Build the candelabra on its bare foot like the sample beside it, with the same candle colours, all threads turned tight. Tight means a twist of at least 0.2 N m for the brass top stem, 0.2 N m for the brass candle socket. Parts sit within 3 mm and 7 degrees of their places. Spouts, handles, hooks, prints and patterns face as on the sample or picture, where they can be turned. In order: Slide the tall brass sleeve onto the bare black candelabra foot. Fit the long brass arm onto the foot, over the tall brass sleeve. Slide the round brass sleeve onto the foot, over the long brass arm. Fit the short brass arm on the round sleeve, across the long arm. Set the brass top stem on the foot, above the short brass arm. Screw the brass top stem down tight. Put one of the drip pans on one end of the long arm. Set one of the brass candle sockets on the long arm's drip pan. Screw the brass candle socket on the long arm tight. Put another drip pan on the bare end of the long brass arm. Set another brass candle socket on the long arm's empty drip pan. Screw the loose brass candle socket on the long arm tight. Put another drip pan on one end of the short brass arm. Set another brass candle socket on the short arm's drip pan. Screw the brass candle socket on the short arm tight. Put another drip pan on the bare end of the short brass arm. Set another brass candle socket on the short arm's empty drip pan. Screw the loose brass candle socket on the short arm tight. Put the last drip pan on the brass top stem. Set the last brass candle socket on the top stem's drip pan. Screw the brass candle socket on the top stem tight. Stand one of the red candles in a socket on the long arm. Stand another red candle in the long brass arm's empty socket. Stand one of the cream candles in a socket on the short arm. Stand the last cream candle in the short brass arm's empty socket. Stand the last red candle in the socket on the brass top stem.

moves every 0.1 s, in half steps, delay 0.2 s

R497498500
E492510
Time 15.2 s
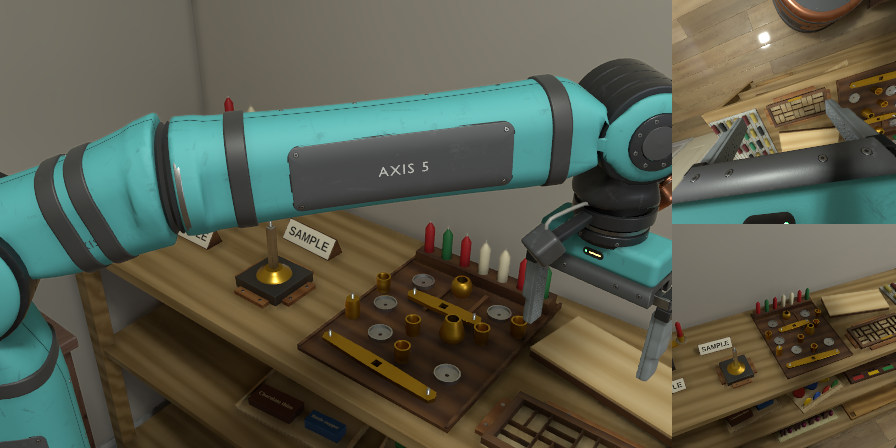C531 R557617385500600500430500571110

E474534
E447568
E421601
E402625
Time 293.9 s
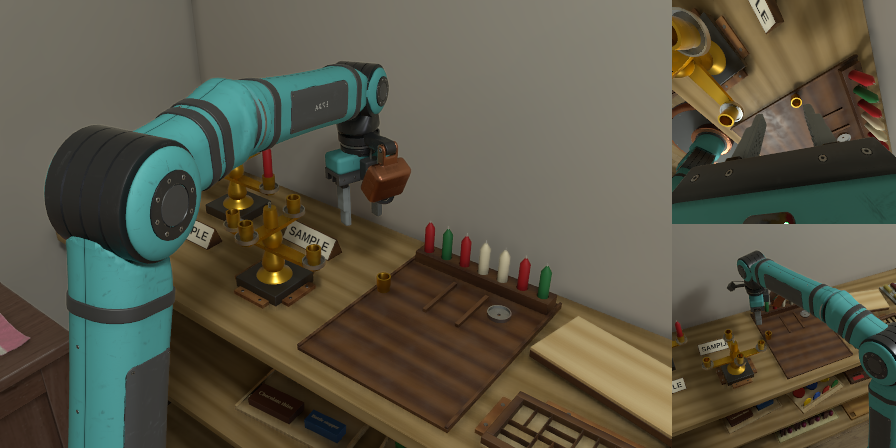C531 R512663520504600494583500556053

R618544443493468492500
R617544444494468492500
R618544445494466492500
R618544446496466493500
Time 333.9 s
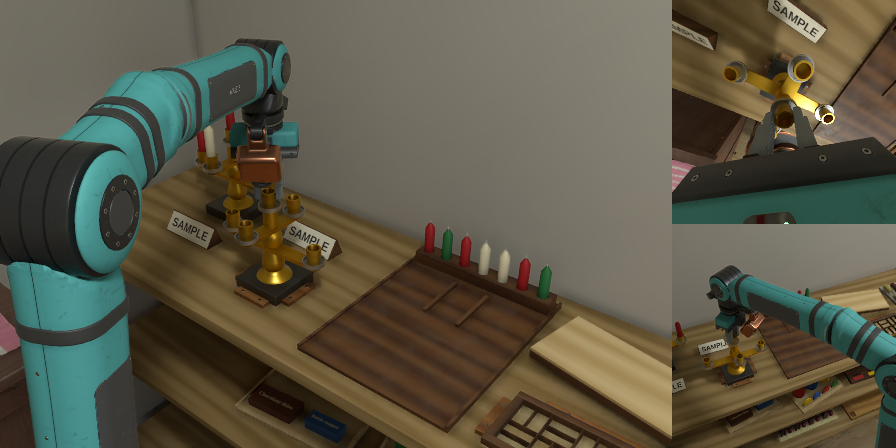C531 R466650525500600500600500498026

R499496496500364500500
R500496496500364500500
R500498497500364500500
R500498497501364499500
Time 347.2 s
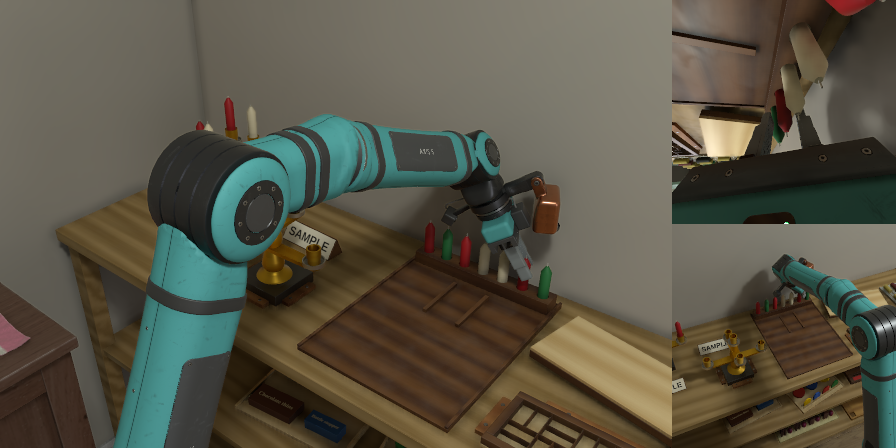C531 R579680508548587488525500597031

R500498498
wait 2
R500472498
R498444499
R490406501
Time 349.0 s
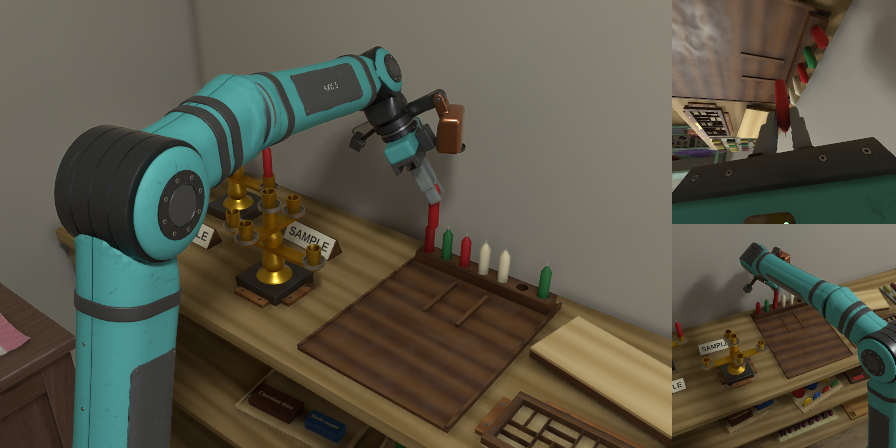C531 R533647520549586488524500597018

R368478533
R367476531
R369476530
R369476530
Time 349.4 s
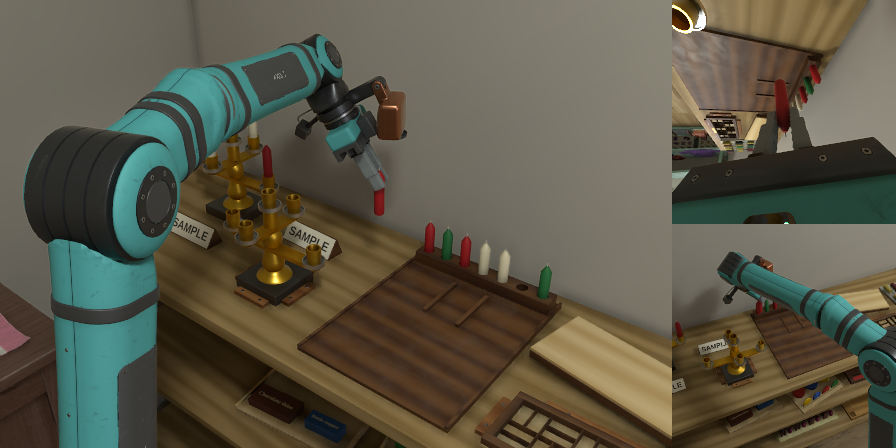C531 R513644525550586488524500597018

R370478532
R370482532
R368488533498498500500
R368500531
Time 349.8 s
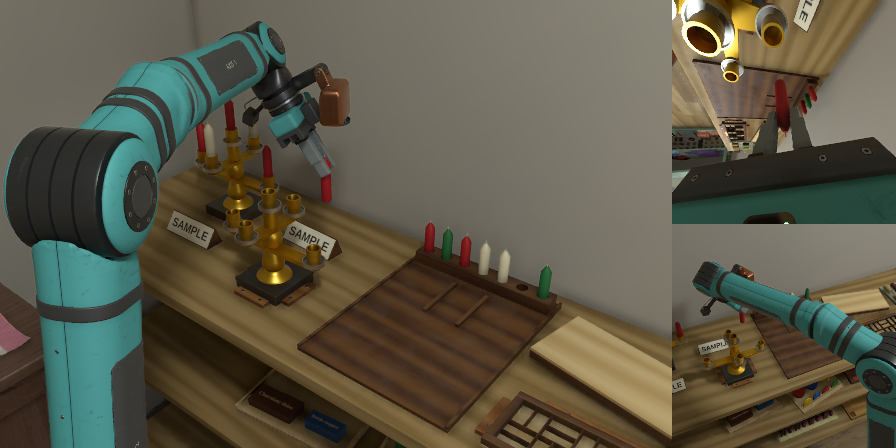C531 R490640531550586488524500597018

R367512530
R372522531
R377528529
R397528524
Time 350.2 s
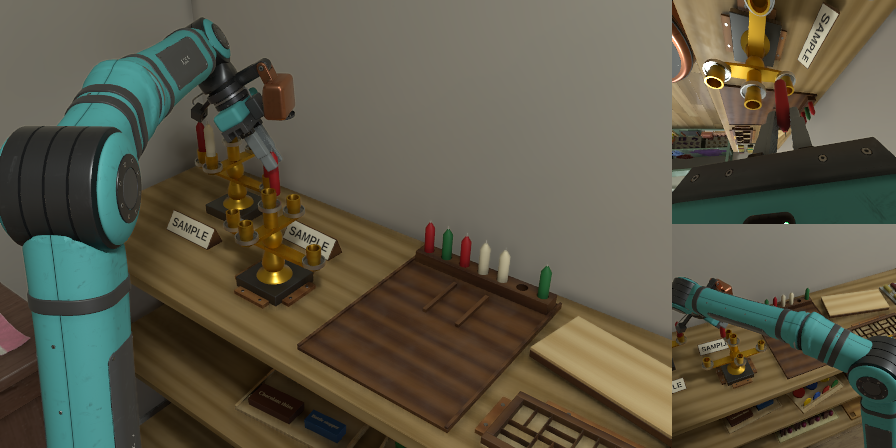C531 R466641536550586487523501597018

R422522518
R457514510
R482508504
R496504499
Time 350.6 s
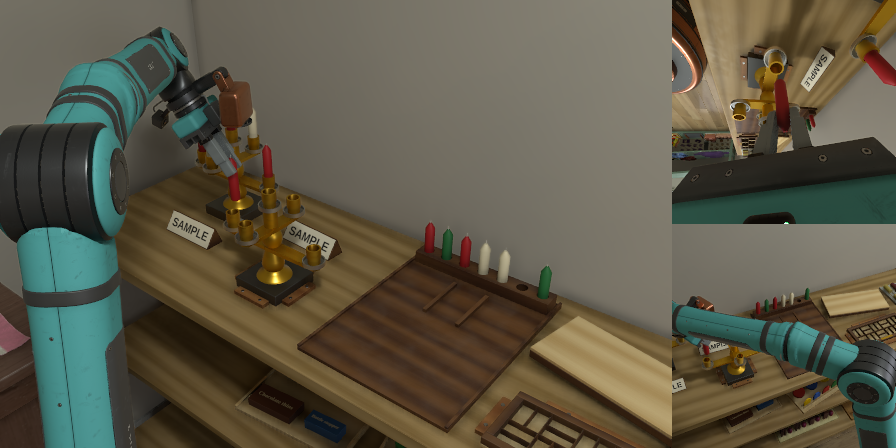C531 R449646541550586487523501597018

hold
hold
hold
R503504493500500502500
R504512491
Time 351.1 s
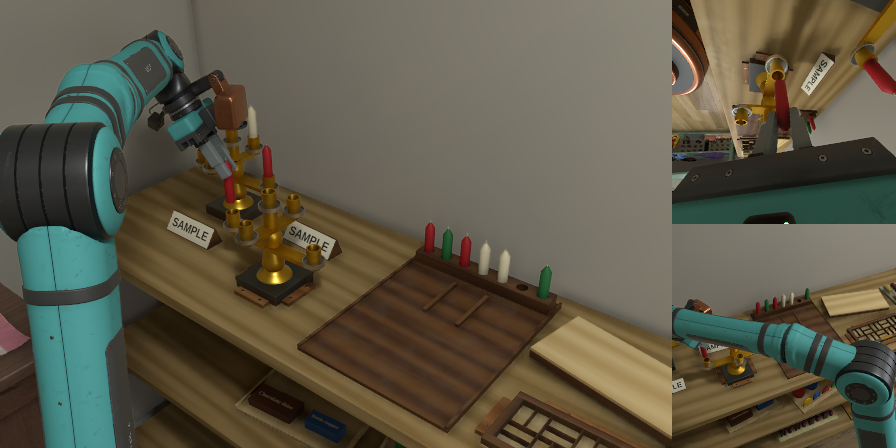C531 R448647541550586487523501597018

R504516491
R501514496
R500514498
R500514498
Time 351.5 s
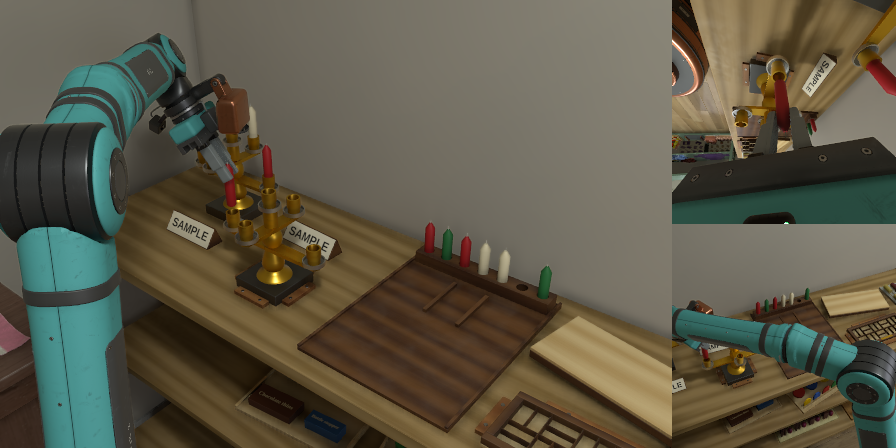C531 R448649541549586488523501597018

R500516498
R500518498
R500518498
R501520496
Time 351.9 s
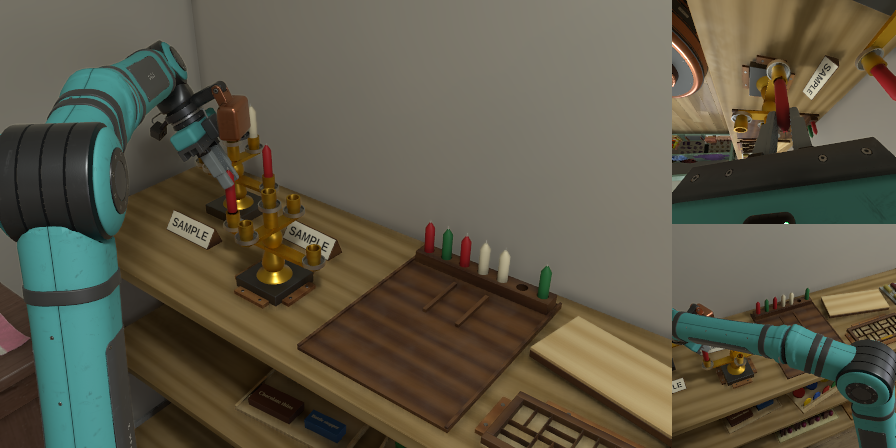C531 R448652541549586487523501597018

R501522496
R501524498
hold
hold
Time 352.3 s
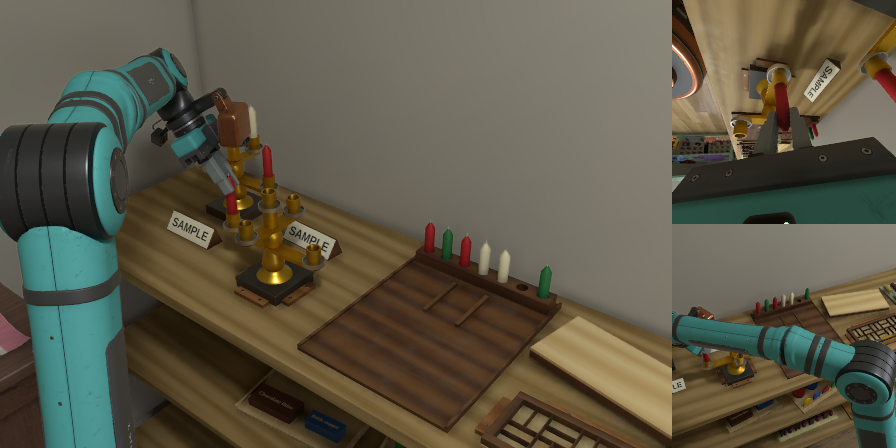C531 R448655541549586488523501597018

R500500498
R500494498
hold
hold
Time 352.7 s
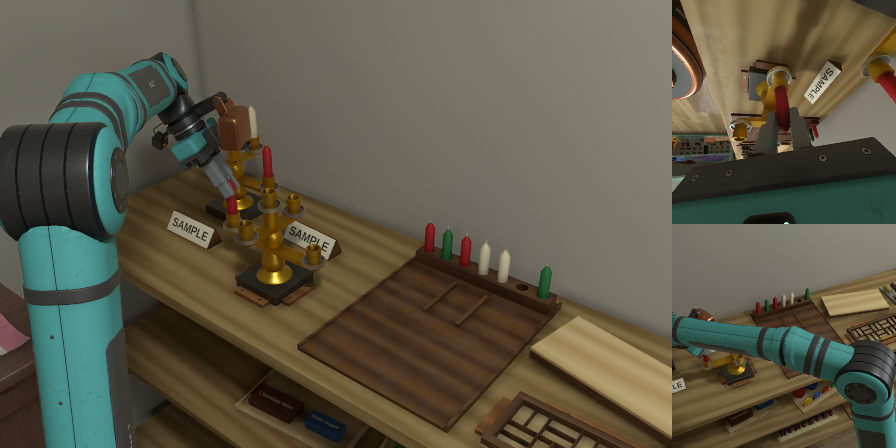C531 R448656541549586487523501597018

R501494496502500501514
hold
hold
R500496498500500500500
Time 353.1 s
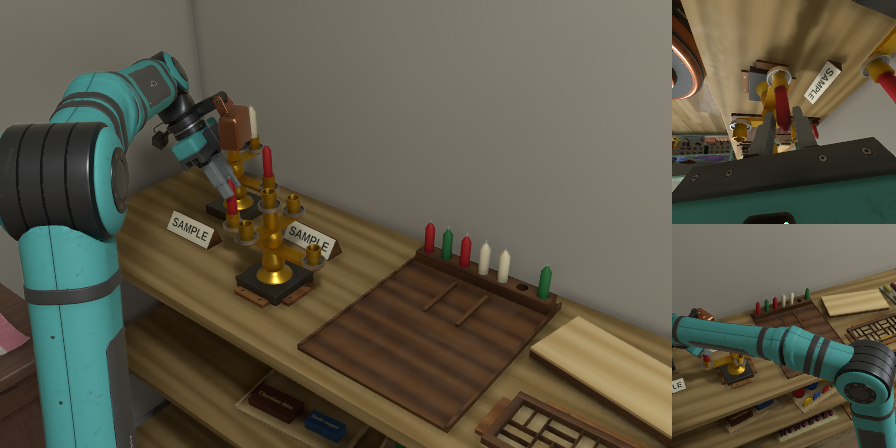C531 R448656541549586487523501597032

hold
hold
R500492498
R500472498
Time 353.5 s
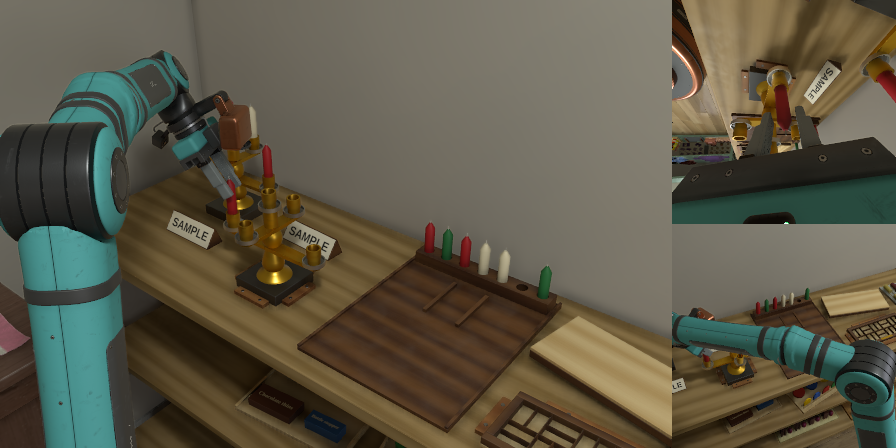C531 R448656541548587487523501597032

R505450497
R533436492
R567440488
R601464484
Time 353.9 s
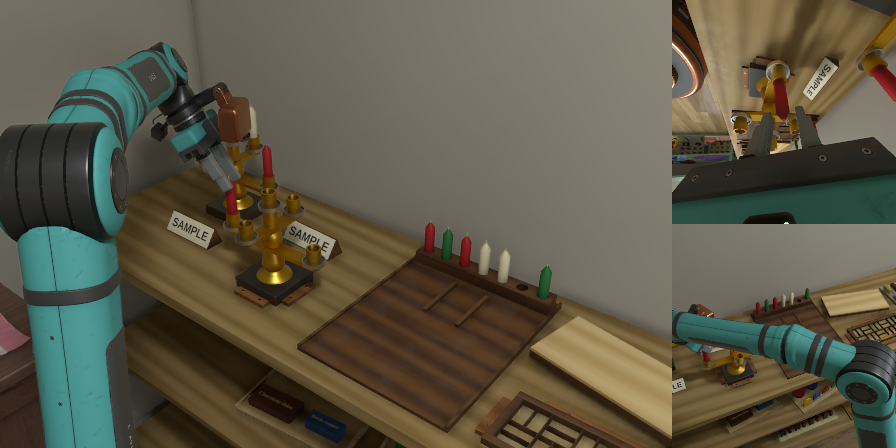C531 R449651541548587488523501597032

R623492481500498500500
R631512481
R635520480
R633526480
